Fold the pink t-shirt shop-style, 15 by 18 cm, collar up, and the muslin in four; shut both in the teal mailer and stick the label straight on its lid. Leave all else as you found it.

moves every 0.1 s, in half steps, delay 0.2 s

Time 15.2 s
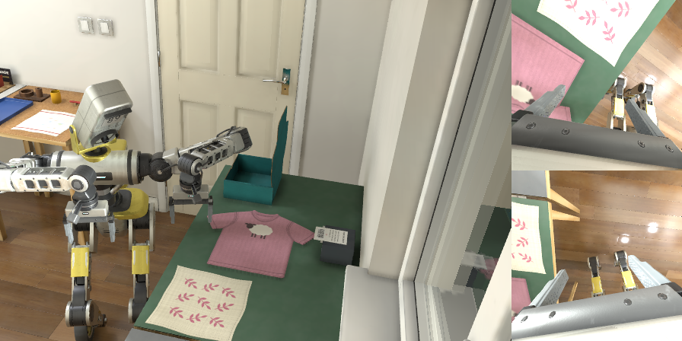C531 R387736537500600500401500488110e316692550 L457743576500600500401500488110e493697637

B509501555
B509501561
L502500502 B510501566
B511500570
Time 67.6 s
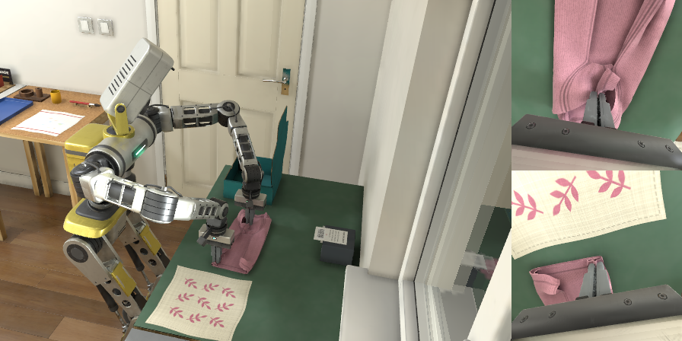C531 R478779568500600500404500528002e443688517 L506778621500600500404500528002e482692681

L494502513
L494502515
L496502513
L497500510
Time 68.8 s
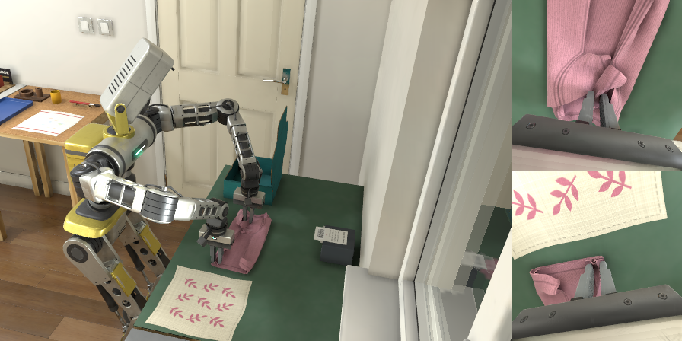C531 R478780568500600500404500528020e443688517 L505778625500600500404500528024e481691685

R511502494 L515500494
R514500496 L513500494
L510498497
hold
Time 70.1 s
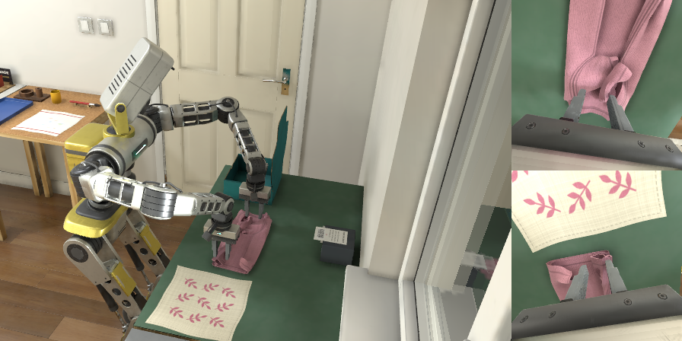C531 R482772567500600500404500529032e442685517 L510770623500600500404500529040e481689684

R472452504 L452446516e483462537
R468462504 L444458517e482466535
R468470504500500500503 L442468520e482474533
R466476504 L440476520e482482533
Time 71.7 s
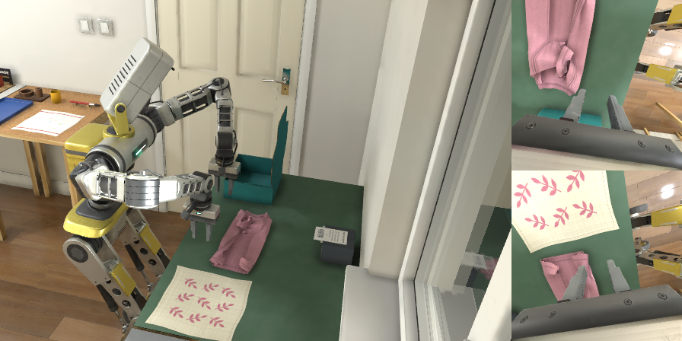C531 R465755569500600500404500529038e433672511 L481752633500600500404500528040e472676701

R514502498500480500500 L511510491
R518502498500474500500 L513512490500500498496
R520504497500470500500 L517514488497500496500
R522506497500466500500 L518516485497500496495
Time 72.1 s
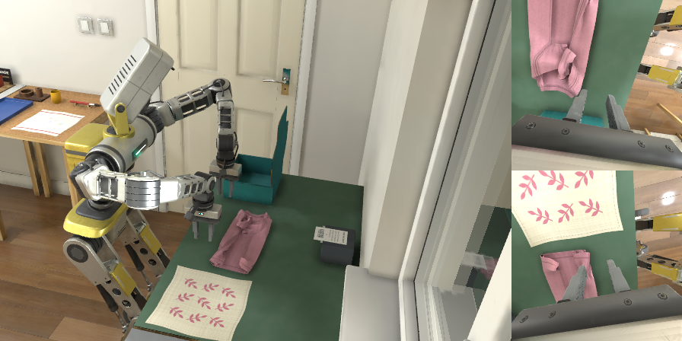C531 R467756569500600500402500518038e434673511 L482753631501600500404501528031e473676700

R524508495500464500500 L518518484
R524508495500464500497 L518518484499500496496
R522510497500464500500 L516518486
R522510497500464500500 L517516488499500496496
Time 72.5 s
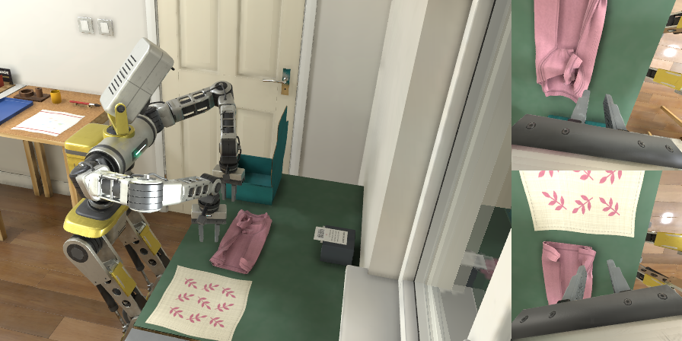C531 R472757568500600500400500493037e435675511 L486757628503600499404503528022e475678697

R522510497500464500500 L517516488
R520510495500464500500 L515516488499500496495
R520512495500462498500e507506505 L513518490
R520512497500464498497e507506505 L513518490499502496496
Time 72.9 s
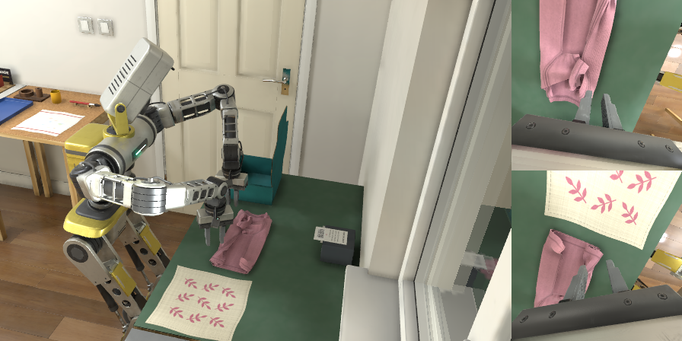C531 R477759567500600500406500466035e437678512 L490760625505600499404505528013e477680693

R520514497500464500500e509510507 L513518490
R518514498500464502500 L511516491497500496500
R518512498500464500500 L509516493
R518512498500464500500 L507516495
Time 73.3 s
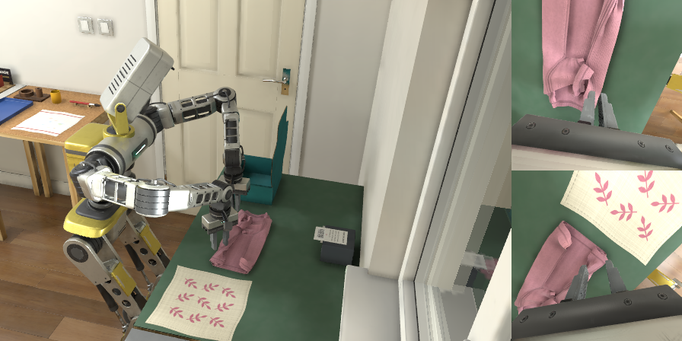C531 R481762566500600500418500442032e439680514 L492764623507600498405508529009e478682690

R518514496500464500500 L509514493
R518514496500464500500 L509512493500500500503
R518516498500464498500 L505514495500500500503
R516518500500462498500 L506516497500500500488
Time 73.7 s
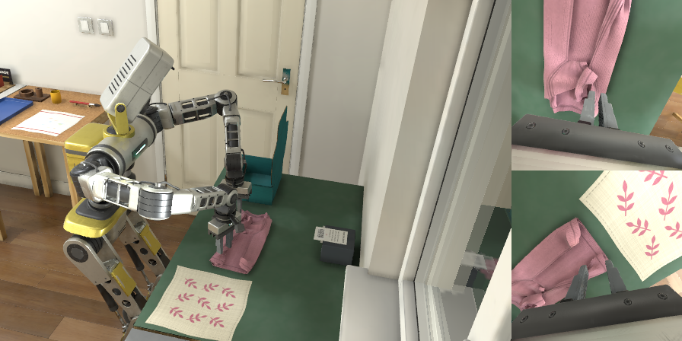C531 R485765565500600500437500422032e440683515 L494767621508600498405509529010e479684688

R514524498500462500500 L506518497
R514528498500466500500 L504522497
R512534496500476500500 L504530497e504510487
R508538499500486500497 L504536497
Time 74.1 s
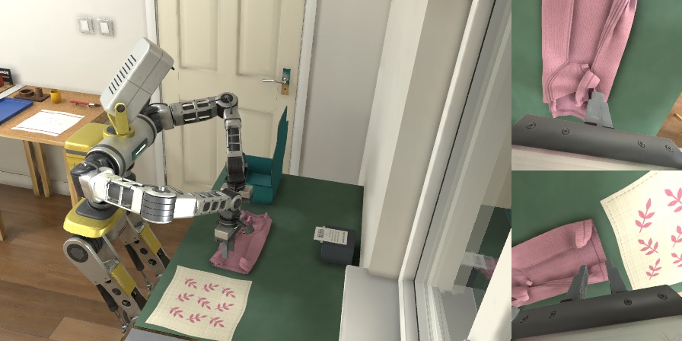C531 R488769565500600500461500408032e442687516 L495771621508600498405508529000e480686687

R504538499 L502536500
R504532499500498500500 L500532500
R502518500 L502518500
L500506500
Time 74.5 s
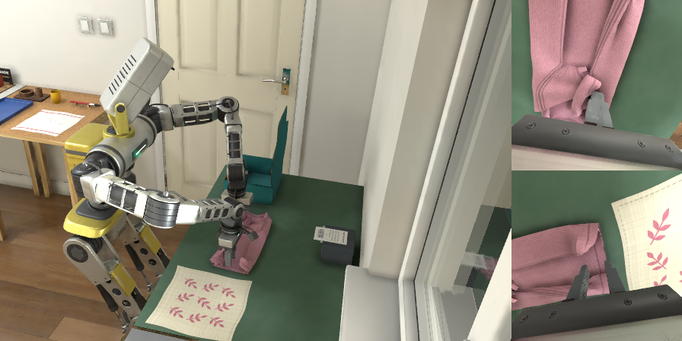C531 R490777565500600500469500405029e444692518 L496778620508600498405508529000e481689685

R500500500
hold
L500502500
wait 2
L506500499500500500513
L512500496500500500525
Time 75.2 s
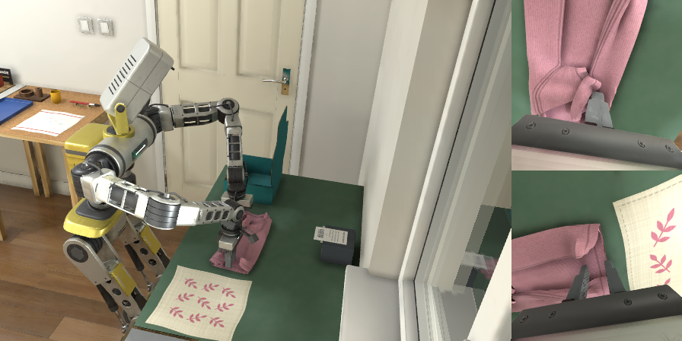C531 R490779565500600500470500405029e444693518 L496780620508600498405509529000e481690684

L515500494
L516500496500500500513
L514500496
L514500496500500500513
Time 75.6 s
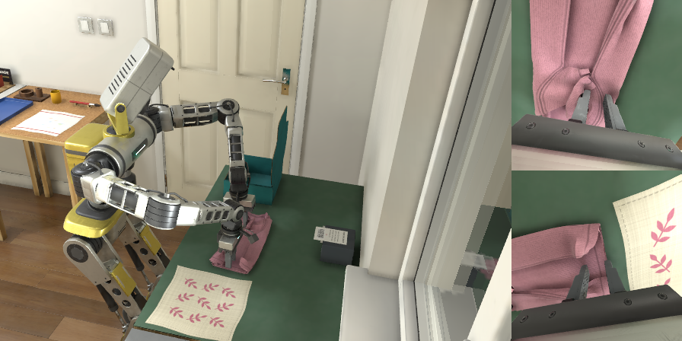C531 R490779565500600500470500405029e444693518 L498780619508600497405509528037e481691683

L514498496
L514500496500500500513
L516500496
L514500496500500500512
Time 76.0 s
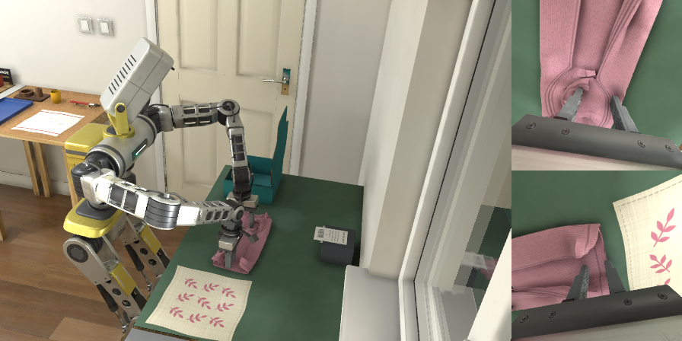C531 R490779565500600500470500405029e444693518 L501779619508600497405509528063e482691683

L516498496
L514500496
hold
hold
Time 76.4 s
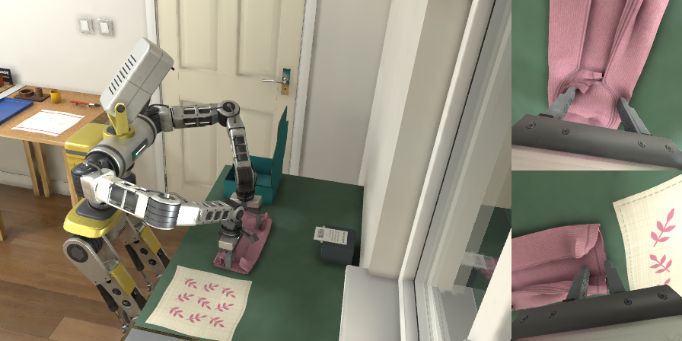C531 R490779565500600500470500405029e444693518 L504779618508600497405509529076e482692681

hold
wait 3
L502488500
R502498498 L504474499500500500504
R504496497 L502460498e498474500
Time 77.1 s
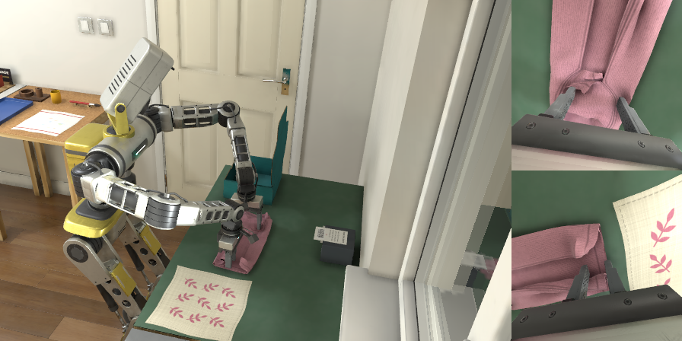C531 R490779565500600500470500405029e444693518 L505779618508600497405509529076e482692681

R506494497 L500450500502500500493
R506496499 L493442505502500502495
R506500499 L485438512501500504490
R506500499 L471438522501500506500
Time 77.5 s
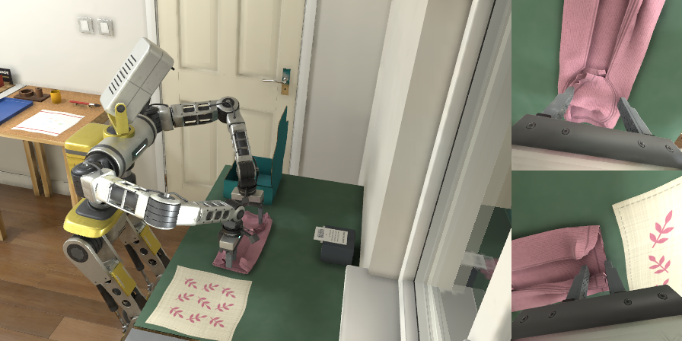C531 R491778564500600500469500405029e444693518 L505771617508600498405509529077e481687682

R504500499 L458440530503500508493
R504500499 L450446535503500508500e481466537
L448454537503498508497
L449464539503490506500
